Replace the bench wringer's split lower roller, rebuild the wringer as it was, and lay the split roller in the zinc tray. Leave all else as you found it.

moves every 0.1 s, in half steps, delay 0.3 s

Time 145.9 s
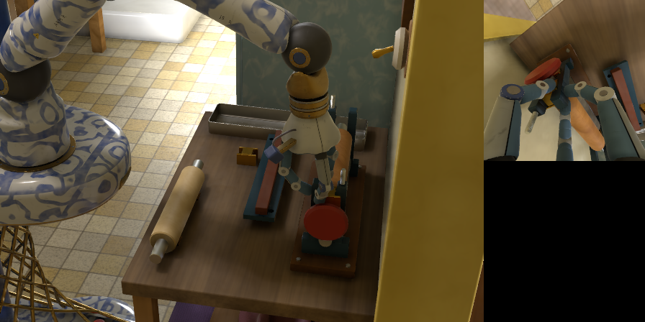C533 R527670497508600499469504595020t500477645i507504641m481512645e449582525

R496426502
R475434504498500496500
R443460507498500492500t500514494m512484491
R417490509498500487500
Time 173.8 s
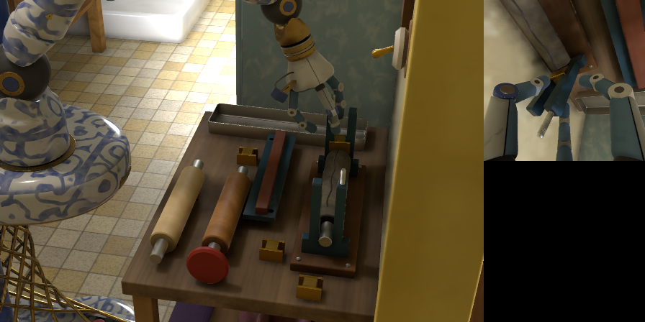C533 R539674558537593492473519594049t500467647i529516647m472516647e446574553

R500526500
R500524500
R500522500
R500518500
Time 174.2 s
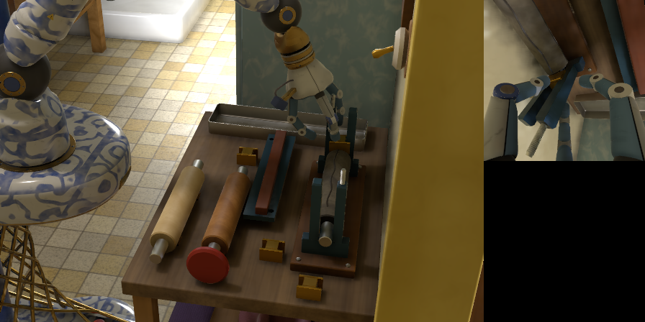C533 R539678558537593493472519594049t500467647i529516647m472516647e448575555

R500510500
hold
hold
Rt500504500i497499500m503498500
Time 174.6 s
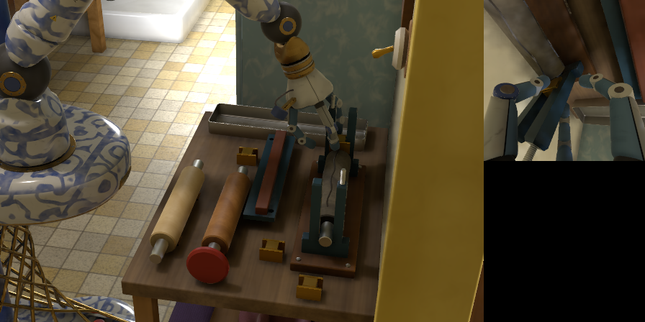C533 R539683558537593493472519594049t500467647i529516647m472516647e450577555

Rt500509500i493496500m508495500
Rt500513500i489494500m511493500
Rt500513500i489494500m512493500
Rt500499500i489494500
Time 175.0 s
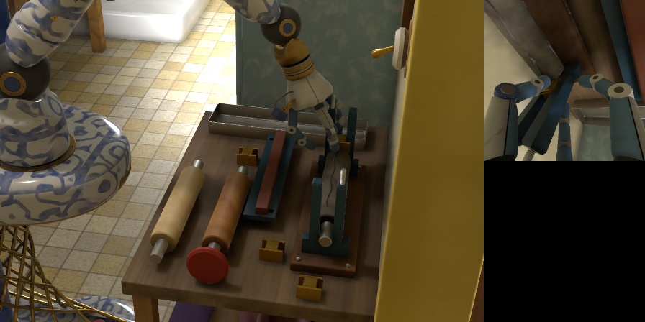C533 R539684558537593493472519594046t500470647i528516647m473516647e450577555

Rt500504498i498499499m505497497
Rt500508496i497498497m508494495
Rt500514494i495497495m510492493
R498500501t500512495
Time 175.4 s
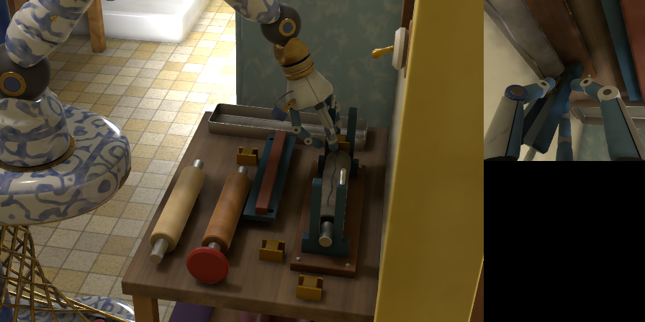C533 R539683558537592493472519594028t500475648i515509647m480512649e450577555

hold
Rt500510496
Rm510490494
hold
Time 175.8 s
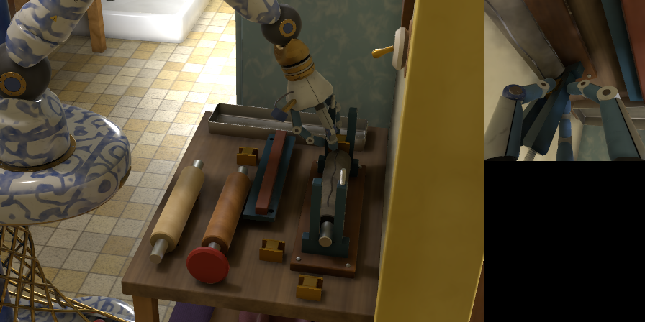C533 R539684558537592492472519594023t500477647i511506642m481513647e450577555

R498498501
R500488500
R500476500
R500460500
R500448500m509489494
R500434500
R500422500
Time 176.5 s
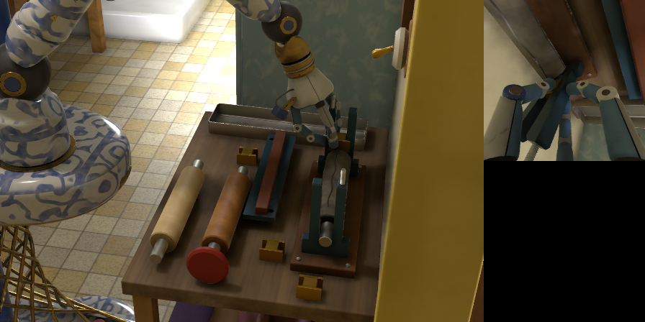C533 R539682558537593492472519594023t500477647i510506642m481513647e449576555

R498418501
R500418500m508488495
R500418500
R494422501
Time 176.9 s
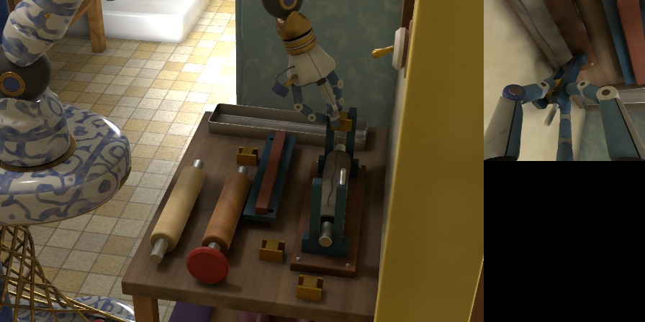C533 R539668558537593493472519594023t500477647i510506642m481513647e444572553

R468442512
R439466522501500502500
R417492531500500504500
R410512535501500506500
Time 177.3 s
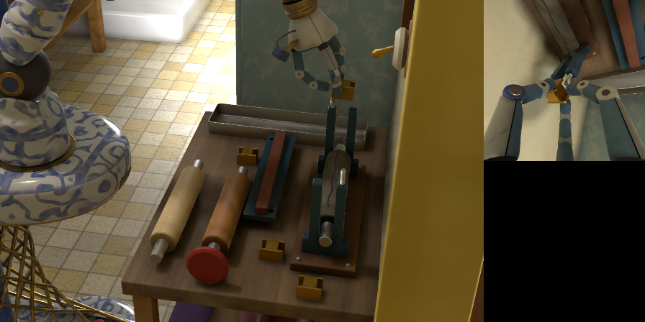C533 R539651558537593493472519594022t500477647i510506642m481513647e438569553

R410536535501500506500
R413554533501500506500
R422566531501500506500
R427572528502500508500
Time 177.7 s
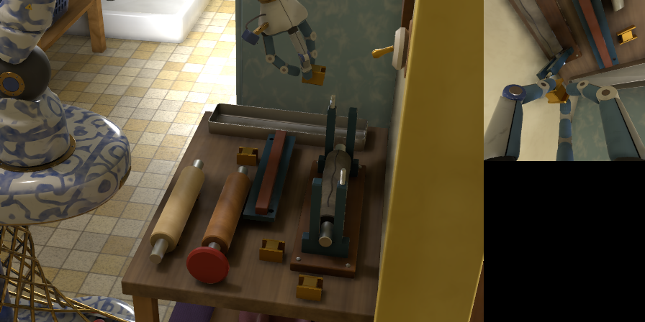C533 R523649564535593493472518594022t500477647i510506642m481513647e425563554

R430574526502500508500
R430576526501500506500i501500500m507487495
R430578526501498506500
R432576526501500506500
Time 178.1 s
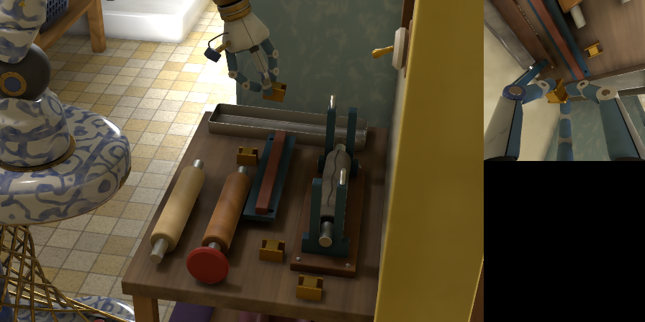C533 R506662571531595494471516594022t500477647i510506642m481513647e418561556

R435576526503500505500
R437572525503500505500
R453564517
R472550512
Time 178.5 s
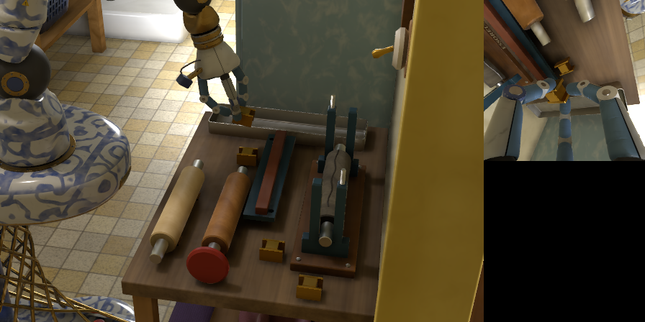C533 R491679576527596494470514594023t500477647i511506642m481513647e419561558

R488528506501500502500
hold
hold
hold
